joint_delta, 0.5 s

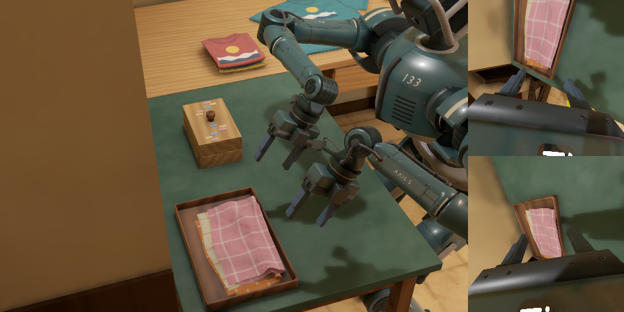R joints 103 7 -91 102 -109 90 4, 461 54 149, 54 0 -84, -84 -1 -54, 77. L joints 85 66 -71 129 69 -87 -30, 455 255 148, 54 0 -84, -84 0 -54, 77. Torso joints 265. Base. Camera 835 1088 1062, -20 -75 -63, -96 28 -3

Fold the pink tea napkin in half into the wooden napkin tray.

R514498549495593540488500 L559496510492619429494500 B500500500
